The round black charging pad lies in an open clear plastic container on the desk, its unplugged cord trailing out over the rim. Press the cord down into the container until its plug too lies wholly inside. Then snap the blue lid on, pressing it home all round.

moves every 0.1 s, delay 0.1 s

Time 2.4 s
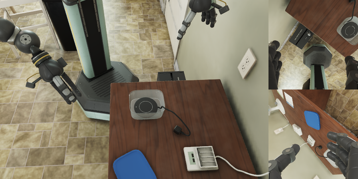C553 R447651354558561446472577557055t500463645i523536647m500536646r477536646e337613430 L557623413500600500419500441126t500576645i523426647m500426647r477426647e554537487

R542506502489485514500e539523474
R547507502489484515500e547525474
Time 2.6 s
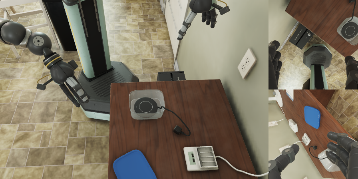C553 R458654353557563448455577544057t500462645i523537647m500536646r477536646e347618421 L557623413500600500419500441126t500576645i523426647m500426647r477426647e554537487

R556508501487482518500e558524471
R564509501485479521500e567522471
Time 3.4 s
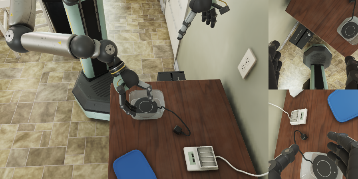C553 R513665353550574455414539467057t500462645i523537647m500536646r477536646e402624401 L557623413500600500419500441126t500576645i523426647m500426647r477426647e554537488

R558524497486475518500e562464484
R551530494487475517500e562457488
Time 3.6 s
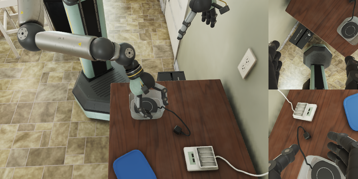C553 R523668353549576457416526452057t500462645i523537647m500536646r477536646e409621399 L557623413500600500419500441126t500576645i523426647m500426647r477426647e554537488

R541534491489477516500e561463499
R531530491491480512500e557471507
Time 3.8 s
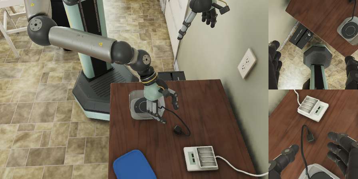C553 R536678350546579459427507432057t500462645i523537647m500536646r477536646e428608397 L557623413500600500419500441126t500576645i523426647m500426647r477426647e554537488

R521523494493486509500e546481512 L499499502
R512513495495491505500e533487511
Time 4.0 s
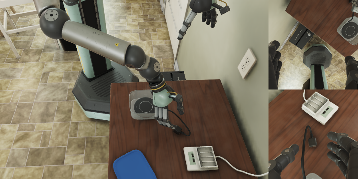C553 R541683349545580460435498424057t500462645i523537647m500536646r477536646e438603399 L557623413500600500419500441126t500576645i523426647m500426647r477426647e554537488

hold
hold
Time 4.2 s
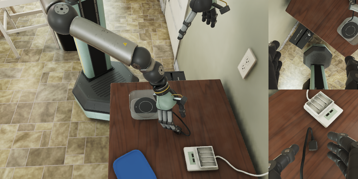C553 R542685348545580460438495422057t500462645i523537647m500536646r477536646e441602400 L557623413500600500419500441126t500576645i523426647m500426647r477426647e554536488

hold
hold
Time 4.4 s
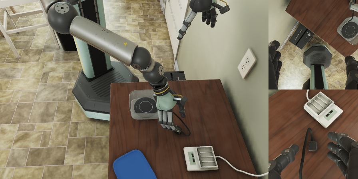C553 R542685348545580460438496422057t500462645i523537647m500536646r477536646e441601400 L557623413500600500419500441126t500576645i523426647m500426647r477426647e554536488

hold
hold
R499499503
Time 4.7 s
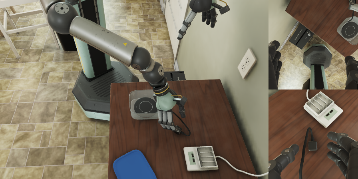C553 R542685348545580460438496422057t500462645i523537647m500536646r477536646e441602400 L557623413500600500419500441126t500576645i523426647m500426647r477426647e554537488

R499498503
hold
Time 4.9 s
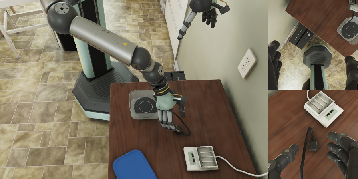C553 R542685349545580460438496422057t500462645i523537647m500536646r477536646e441602400 L557623413500600500419500441126t500576645i523426647m500426647r477426647e554537488

hold
R499499501
Rt500501500i500499500m500499500r500499500
R500504501501500501500t500504500i500496500m500496500r500496500
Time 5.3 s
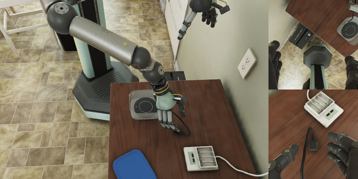C553 R542685349545580460438496422057t500462645i523537647m500536646r477536646e441602399 L557623413500600500419500441126t500576645i523426647m500426647r477426647e554537488

R502510501502500503500t500508500i500492500m500493500r500493500e522498512
R503516501503500504500t500510500i500490500m500490500r500490500e531498519
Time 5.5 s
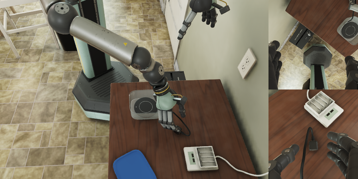C553 R542686348545580460438496422055t500462645i523536647m500536646r477536646e442602400 L557623413500600500419500441126t500576645i523426647m500426647r477426647e554537488

R504518500503500504500t500512500i500489500m500489500r500489500e537501527
R502517501503500503500t500512500i500488500m500488500r500488500e534505528
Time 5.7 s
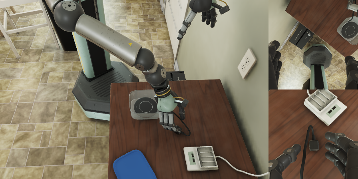C553 R543691348542583463438496422042t500469645i523529647m500529646r477529646e451601406 L557623413500600500419500441126t500576645i523426647m500426647r477426647e554536488

R501513502t500512500i500488500m500488500r500488500e526507525
R498511501t500512500i500489500m500488500r500488500e520509522
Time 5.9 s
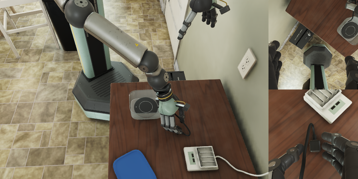C553 R544694348540584465438497421032t500474645i523524647m500524646r477524646e454602408 L557623413500600500419500441126t500576645i523426647m500426647r477426647e554537488

R497510502t500503499i500499499m500499499r500499499e519510523
R498509504t500502498i500501499m500501500r500501499e515509521
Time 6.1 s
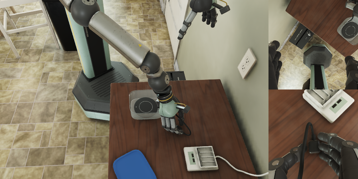C553 R544696348540584464438496422019t500480645i523517647m500517646r477517647e458603412 L557622413500600500419500441126t500576645i523426647m500426647r477426647e554537488

R498509505e509508513
Rm500498500e503506506 L501501499
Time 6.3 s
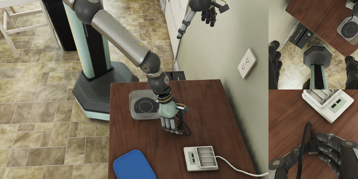C553 R544697348540584464438496422022t500480644i523517646m500521646r477518646e461605416 L557622414500600500419500441126t500576645i523426647m500426647r477426647e554537488

Rt500503500i500498500m500493499r500498500
Rt500504499m500492498
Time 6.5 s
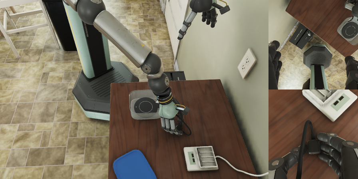C553 R545699348540585465438496422022t500481644i523517646m500521647r477517645e461605416 L557623413500600500419500441126t500576645i523426647m500426647r477426647e554537488

Rt500505499i500497499r500498500
Rt500506498m500492498r500497500
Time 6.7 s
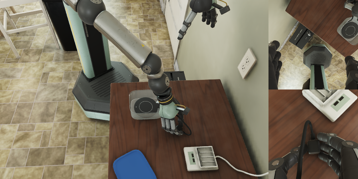C553 R545699348540585465438496422022t500481644i523516646m500521647r477517645e461605416 L557623413500600500419500441126t500576645i523426647m500426647r477426647e554537488

Rt500507498i500498499m500491497
Rt500508497r500496499
Ri500498500m500490497
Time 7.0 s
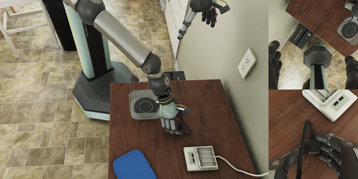C553 R544698348540585465438496422021t500481644i523514645m500520647r477516646e461605416 L557622413500600500419500441126t500576645i523426647m500426647r477426647e554537488

Rt500509497i500498500r500496499
R496493503500501500500t500510497i500498500m500489497r500496499
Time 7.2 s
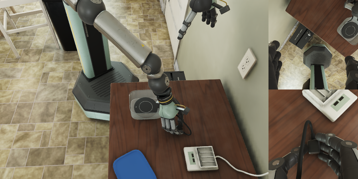C553 R545699348540585465438496422021t500482644i523513645m500520647r477516645e461605416 L557623413500600500419500441126t500576645i523426647m500426647r477426647e554537488

R495483502501502499500t500511497i500498500r500495499
R493468499502504499500t500511496i500498499m500487496e482475474
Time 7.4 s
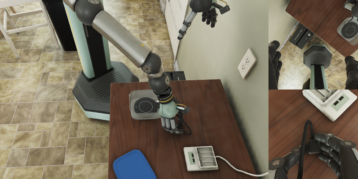C553 R544697348539585464437496422021t500482644i523512645m500521647r477516646e460604414 L557623413500600500419500441126t500576645i523426647m500426647r477426647e554537488

R489459499504507499500t500512496i500497499m500486495r500493498e484468475 L498499501
R483458499507514498500t500513495i500497499m500485495
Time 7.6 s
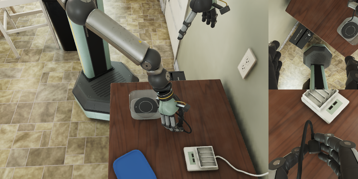C553 R543687347538585465433499426020t500482644i523511644m500521647r477516646e453595405 L557623413500600500419500441126t500576645i523426647m500426647r477426647e554537488

R477463499511523497500t500514495m500484495r500492497
R479474500512529496500t500516493i500498499m500487496
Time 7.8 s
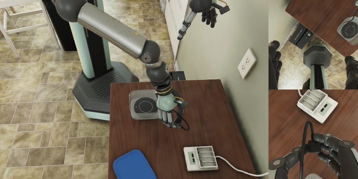C553 R539681347536586465425504433020t500483644i523509644m500521647r477516646e450591402 L557623413500600500419500441126t500576645i523426647m500426647r477426647e554537488

R483486502512531496500t500517493i500498499m500486496r500491497
R485494503512531496500
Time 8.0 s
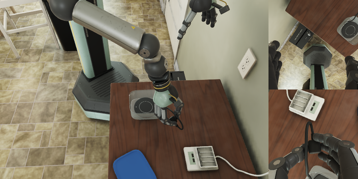C553 R535676347531588465413511452020t500483644i523508644m500521647r477516646e447588399 L557622413500600500419500441126t500576645i523426647m500426647r477426647e554537488

R486497503512531495500t500517492i500498499m500484495r500490496
R486498505511531495500t500518492i500498500r500489496
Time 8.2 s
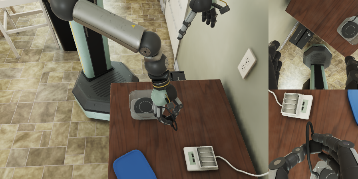C553 R532676347526591466405518475020t500484644i523508643m500522648r477517646e447588399 L557623413500600500419500441126t500576645i523426647m500426647r477426647e554537488

R486499507510531495500
R486499507510531496500t500519491i500498499m500482494r500488495
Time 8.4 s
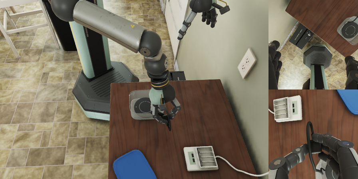C553 R529675348521592468403522499020t500485643i523506643m500522648r477517647e447589400 L557623413500600500419500441126t500576645i523426647m500426647r477426647e554537488

R487499507509532496500
R489499509508532495500t500520490i500498499m500481493r500486495
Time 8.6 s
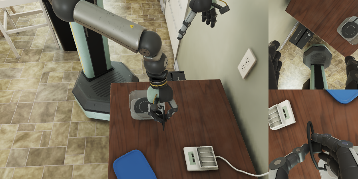C553 R526675349516594470408525530019t500485643i523505642m500523648r477517647e449590401 L557623413500600500419500441126t500576645i523426647m500426647r477426647e554537488

R488500509508532495500
R488500508508532496500
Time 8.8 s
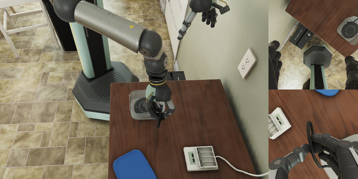C553 R524676351513595473419526552019t500486643i523504642m500523648r477517647e448591401 L557623413500600500419500441126t500576645i523426647m500426647r477426647e554537488

R490499508508531496500
R491499508508531496500t500519491m500479493
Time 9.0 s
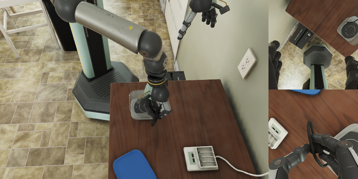C553 R522676352509597476434524571019t500486643i523504642m500524648r477517647e450592402 L557623413500600500419500441126t500576645i523426647m500426647r477426647e554537488

R492500508508532496500
R492500510506532496500
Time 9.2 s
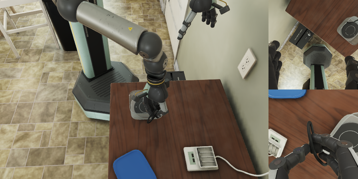C553 R520676353507597478449522583019t500486643i523504642m500524648r477517647e451592402 L557623413500600500419500441126t500576645i523426647m500426647r477426647e554537488

R492500511503532496500
R492500512500532496500
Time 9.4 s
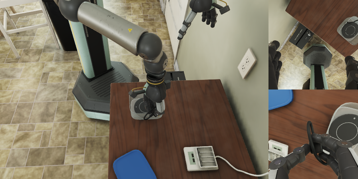C553 R519676355505598480470520593019t500486643i523504642m500524648r477517647e452592403 L557623413500600500419500441126t500576645i523426647m500426647r477426647e554537488

R492499512498533497500
R492500513498533497500t500517492i500501501m500480494r500487495
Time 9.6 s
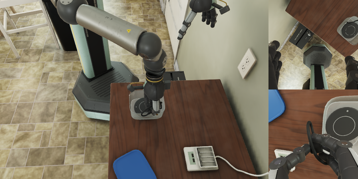C553 R518676357503598479494521597019t500486643i523504642m500524648r477517647e450594403 L557623413500600500419500441126t500576645i523426647m500426647r477426647e554537488

R494500515498533497500t500515493i500502501m500482494r500488495
R494500515497534497500t500512495i500503501m500483495r500489496e508498505
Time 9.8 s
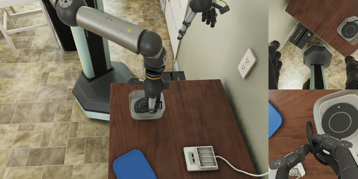C553 R516677361499597476524523594019t500486643i523505643m500524648r477518647e449597403 L557623413500600500419500441126t500576645i523426647m500426647r477426647e554537488

R494499516497534497500e511484503
R493498515497534498500t500514494i500500501m500482495r500488496e514478505
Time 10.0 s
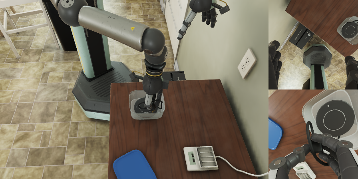C553 R515677364495597475547525585020t500486643i523506643m500524648r477518647e451594403 L557623413500600500419500441126t500576645i523426647m500426647r477426647e554537488

R493499514498533498500t500517492i500498499m500480494r500487495e517480508
R495499514498533497500t500519490i500496498m500479493r500486494e516482509
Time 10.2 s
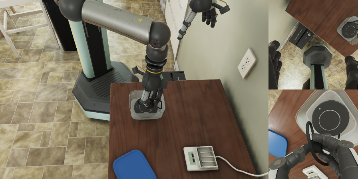C553 R514677366491596474562526574020t500486643i523506643m500524648r477517647e452592403 L557623413500600500419500441126t500576645i523426647m500426647r477426647e554537488

R495499513497532497500t500520491e516486510
R495499510498526498500e513492510
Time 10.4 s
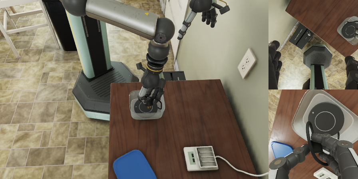C553 R513677369486596475582525552019t500487643i523504642m500524648r477517647e456587405 L557623413500600500419500441126t500576645i523426647m500426647r477426647e554537488

R496498508499519498500t500516493i500501501m500481494r500487495e512496508
R497499505499511499500t500513495i500503502m500482495r500488496e509498507
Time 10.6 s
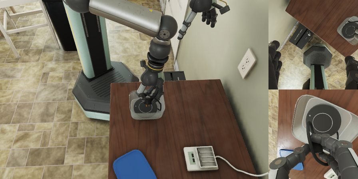C553 R512677371483596477589525539019t500487643i523503642m500524648r477518647e458585407 L557623413500600500419500441126t500576645i523426647m500426647r477426647e554537488

Rt500516493i500502501m500480494r500487495
R498499501500501500500t500518491i500499500m500479493r500485495
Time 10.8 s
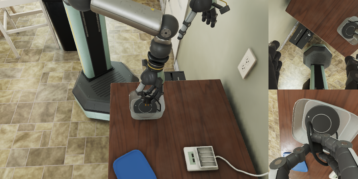C553 R512677371483596477590525536020t500486643i523505643m500524648r477518647e458585407 L557623413500600500419500441126t500576645i523426647m500426647r477426647e554536488

Rt500520490i500497499m500478493r500485494
hold
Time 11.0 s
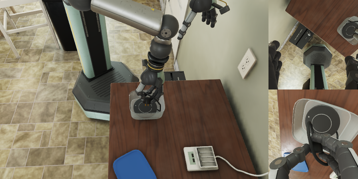C553 R512677371483596477590525535019t500487643i523505643m500524648r477518647e458585407 L557623413500600500419500441126t500576645i523426647m500426647r477426647e554536488

R497505502494501496500
R495512502487504492500e477503483
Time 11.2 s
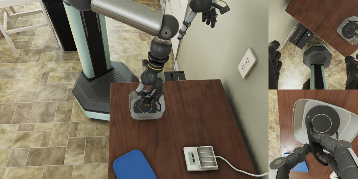C553 R512677371483596476590525535019t500487643i523503642m500524649r477518647e459585407 L557623413500600500419500441126t500576645i523426647m500426647r477426647e554536488

R492517505485506490500e480501485
R492516510487506490500e485501490
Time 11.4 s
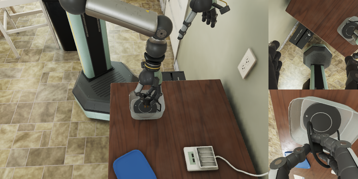C553 R511681371489593466593522529019t500487643i523503642m500524649r477518647e453586403 L557623413500600500419500441126t500576645i523426647m500426647r477426647e554537488

R493513514498504494500e493498495
R494509517512502500500e502495500
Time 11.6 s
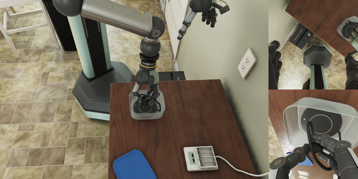C553 R509685374493591459596518524019t500487643i523502642m500524649r477518647e450585401 L557622413500600500419500441126t500576645i523426647m500426647r477426647e554536488

R495508511514501502500
R496511504507500501500t500518491m500478493
